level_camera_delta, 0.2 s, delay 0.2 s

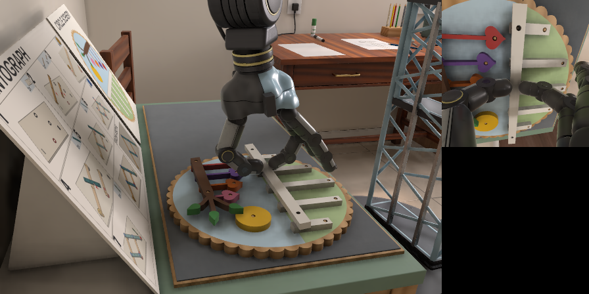R 84 315 604, 18 98 4, 96 -18 22, 8, tips 0 -17 158, 30 99 175, 0 15 160, -30 99 175. Camera 1123, 1 42 91, 100 -2 0

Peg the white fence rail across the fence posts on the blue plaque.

R500508500500500500492t500504498i500500500m500492496r500500500
